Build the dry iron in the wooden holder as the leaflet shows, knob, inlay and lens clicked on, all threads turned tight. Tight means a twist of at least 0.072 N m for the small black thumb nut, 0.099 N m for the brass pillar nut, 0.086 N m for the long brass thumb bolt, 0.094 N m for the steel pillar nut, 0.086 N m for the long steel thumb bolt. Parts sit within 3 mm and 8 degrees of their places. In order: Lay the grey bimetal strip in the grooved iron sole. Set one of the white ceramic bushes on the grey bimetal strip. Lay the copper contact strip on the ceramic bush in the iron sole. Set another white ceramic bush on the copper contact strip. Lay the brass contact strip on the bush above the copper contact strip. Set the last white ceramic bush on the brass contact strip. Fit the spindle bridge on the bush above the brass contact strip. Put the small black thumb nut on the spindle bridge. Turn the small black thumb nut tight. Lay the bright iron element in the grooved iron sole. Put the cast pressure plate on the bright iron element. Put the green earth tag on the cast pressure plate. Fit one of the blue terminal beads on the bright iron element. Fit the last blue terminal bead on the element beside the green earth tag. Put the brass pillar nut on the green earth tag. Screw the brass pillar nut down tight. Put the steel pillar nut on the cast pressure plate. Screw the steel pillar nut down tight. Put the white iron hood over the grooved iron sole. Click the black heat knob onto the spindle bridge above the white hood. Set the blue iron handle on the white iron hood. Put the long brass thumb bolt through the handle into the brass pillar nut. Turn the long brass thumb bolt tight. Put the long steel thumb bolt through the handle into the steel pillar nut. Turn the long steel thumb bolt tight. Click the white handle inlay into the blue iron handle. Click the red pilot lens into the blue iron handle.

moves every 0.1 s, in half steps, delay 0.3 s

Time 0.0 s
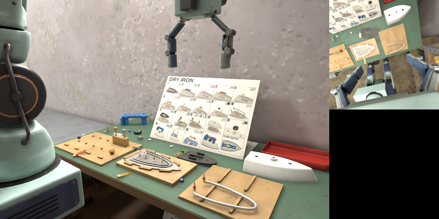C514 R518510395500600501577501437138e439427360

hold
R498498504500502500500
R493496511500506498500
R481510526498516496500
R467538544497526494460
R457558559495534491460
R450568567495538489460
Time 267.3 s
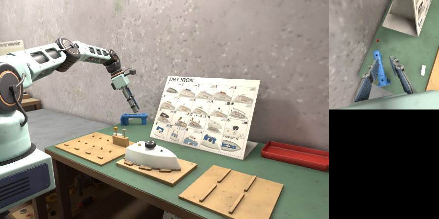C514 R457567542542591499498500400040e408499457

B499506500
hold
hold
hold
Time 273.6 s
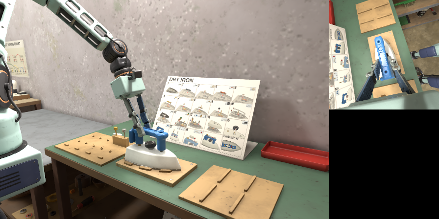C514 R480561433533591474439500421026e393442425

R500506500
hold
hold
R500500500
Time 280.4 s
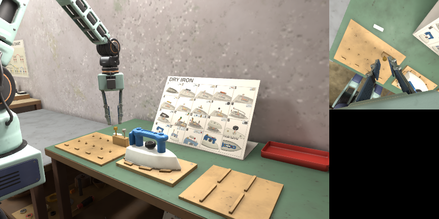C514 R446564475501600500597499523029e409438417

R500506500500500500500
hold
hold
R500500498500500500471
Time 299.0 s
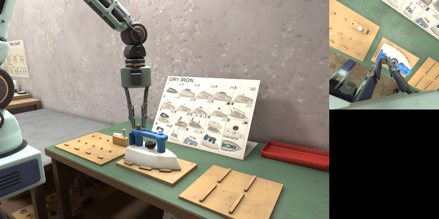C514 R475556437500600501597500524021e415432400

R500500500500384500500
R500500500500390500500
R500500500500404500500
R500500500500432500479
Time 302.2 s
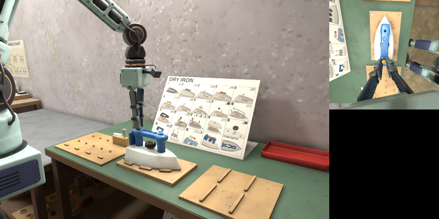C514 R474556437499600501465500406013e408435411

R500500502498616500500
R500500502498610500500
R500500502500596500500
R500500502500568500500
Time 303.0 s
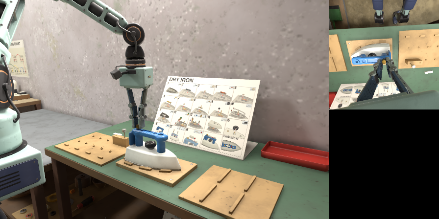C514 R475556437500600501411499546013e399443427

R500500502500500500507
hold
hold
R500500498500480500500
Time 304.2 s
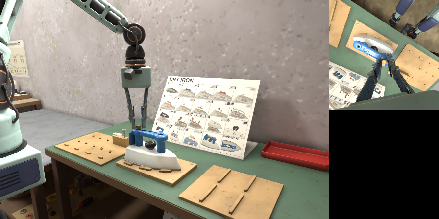C514 R475556437500600500403500476021e403438419

R500500500500392500500
R500500500500392500500
R500500500500392502500e512496481
R500500500500392502500
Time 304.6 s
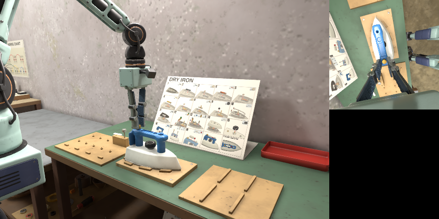C514 R475556437500600500443500418021e408435411

R500500500500392500500
R500498500500394500500
R500500500500392500500
R500500500500392500500
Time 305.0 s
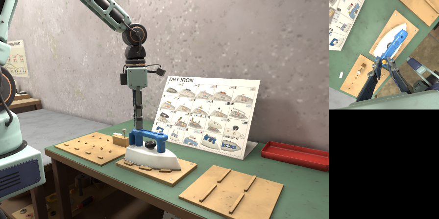C514 R474556437499600500532500405021e411434406

R500500500500394500500
R500500500500392500500
R500500500500392500500
R500500500500400500500e505498494
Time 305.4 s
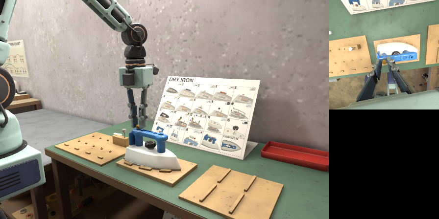C514 R474556437500600500591500459021e414433402

R500500500500412500500
R500500500500436500479
R500500498500470500500
hold
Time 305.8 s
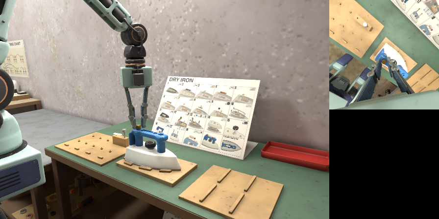C514 R475556437500600500593500537021e416432400

hold
hold
hold
R500500502500518500500
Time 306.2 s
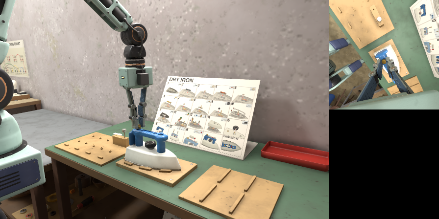C514 R474556437500600500578500562014e417432399

R500500502500550500500
R500500502500578500500
R500500502500596500500
R500500502500606500500
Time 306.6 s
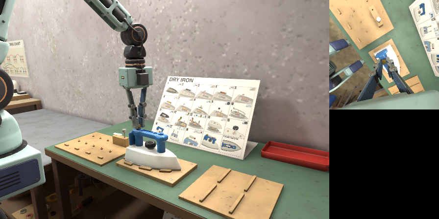C514 R474556437500600500579500561013e416432399

R500500500500608500500
R500500500500608500500
R500500502500610500500e486504520
R500500502500608500500
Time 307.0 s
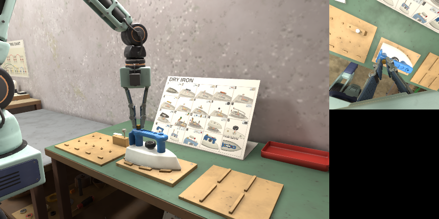C514 R474556437500600500600500493013e415432401

R500500502500608500500
R500500500500608500500
R498500502500610500500
R498500502500608500500
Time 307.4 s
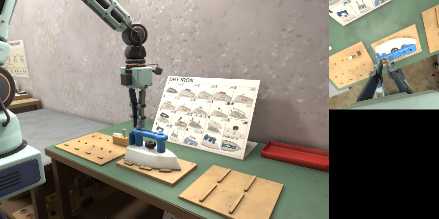C514 R475556437499600500570500428013e413433405

R498502502500608500500e481508526
R498502502500608500500
R498500502500608500500
R498500502500610500500
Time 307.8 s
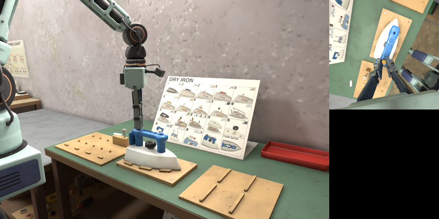C514 R475556437499600500484500401013e410434409

R500500502500610500500e476516537
R500500502500610500500
R500502500500608500500
R500502500500602500500
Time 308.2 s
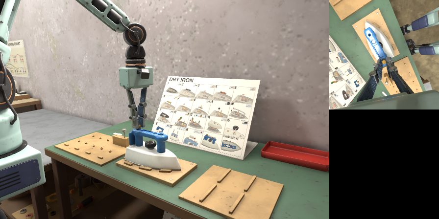C514 R475556437499600501417500444013e406436415

R500502500498592500500
R498502500498564500500
R498502500500530500500
hold
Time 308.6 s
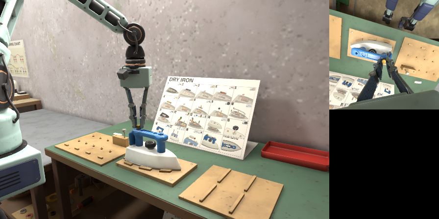C514 R475556437500600501402499521014e401441423

hold
R498502498500500502510
R498502498500500502508
R500500500
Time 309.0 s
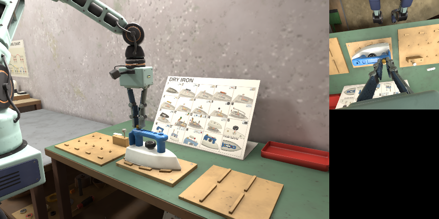C514 R475556437500600501413500549013e399443427

hold
R500496500500498500500
R498478500500494500500
R498460504500486500500
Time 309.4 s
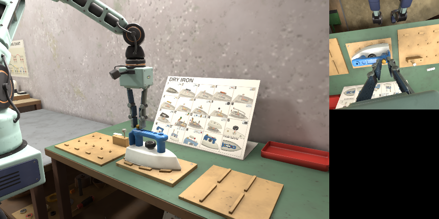C514 R475556437499600501413499549021e399443427

R493470511500464500500
R488492521500440500508
R485504526500424500500
R482506530500412500500e506488481
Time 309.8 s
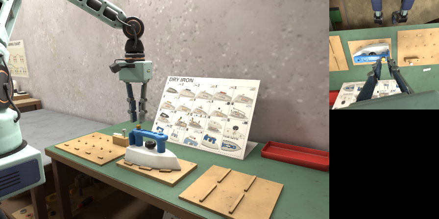C514 R474551438500600501410499544021e398441424

R480504532500406500500
R482504532500408500500
R482504530500408500500
R482504530500408500500
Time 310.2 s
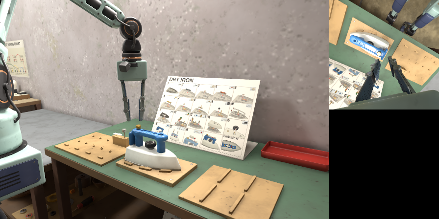C514 R470551444499600500402499481029e399438419

R480504530502408500500
R480504530502406500500
R482504530500406500500
R482504532500408500500
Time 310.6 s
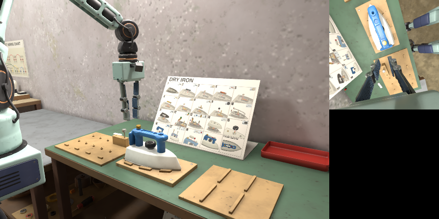C514 R466552451500600500438500422029e401436415

R480504532500408500500e506502503
R480504530500406500500
R480506532500406500500
R482506530500410502500
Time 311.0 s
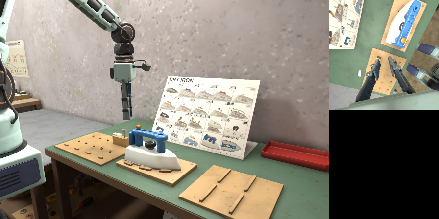C514 R462553458500600500504500400029e404435413

R483508528500414502500
R485516524502426500500
R490538517502450500500
R495554507500474500500
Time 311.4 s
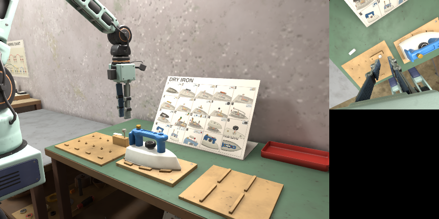C514 R458554464499600500568500426029e405436413

R498538504
R500512500500498500500
hold
R500500500
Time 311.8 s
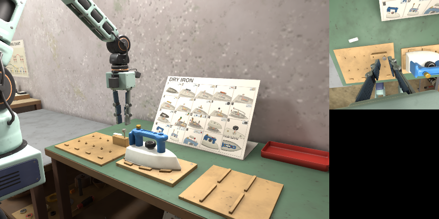C514 R456563467499600500588500453029e408438417

hold
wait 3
R500520498500496496500
R500538498501492494500
R500532500500494496500
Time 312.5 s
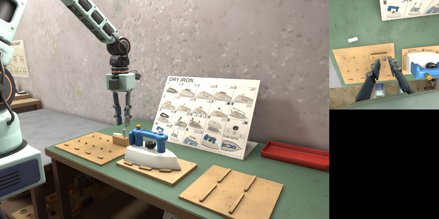C514 R456563467500600500588500453029e409438418

R502512500
R500502500
hold
R500502500500500500471
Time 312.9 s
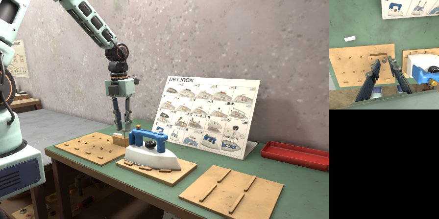C514 R456568467502600500590498456029e409440420

hold
R500500500
hold
hold
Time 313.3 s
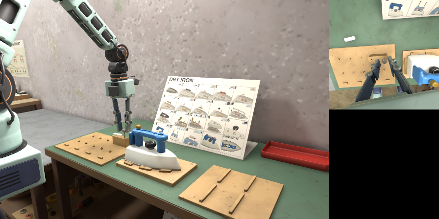C514 R456569467502600500590498456027e409440421

hold
hold
hold
R500484500
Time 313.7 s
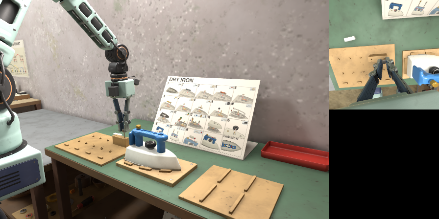C514 R456569467502600500590498456013e409440421

R500468500500500502500e491492489
R502454498500500504500
R502446498
R504432498500496502500
R507426493500490502500
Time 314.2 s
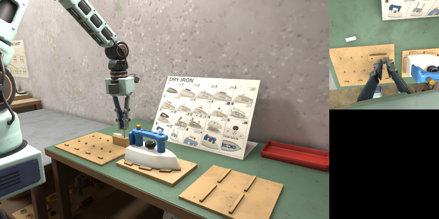C514 R456567467502600500590498456013e408439419

R521436478498472502500
R533454459498452500500
R547466445500434500500
R556470434500420500500
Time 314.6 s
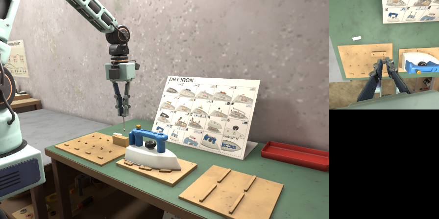C514 R457551467500600501591500460013e407435411

R559470428500416500500
R559470428498414500500
R559470428498414500500
R558470430498414500500
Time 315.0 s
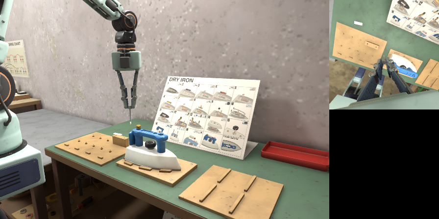C514 R465543457500600501600500498013e410431402

R558470430500412498500
R558474432500414498500
R554486436498422500500
R547504445498430500500
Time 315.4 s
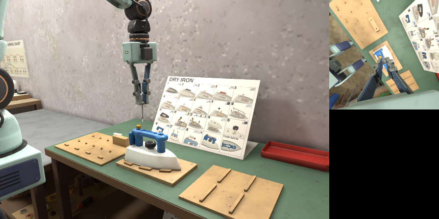C514 R480536440500600501575500566013e413430395

R533528461498450498500
R519544478500474498500e514508516
R507536493500488498500e508506515
R502518500
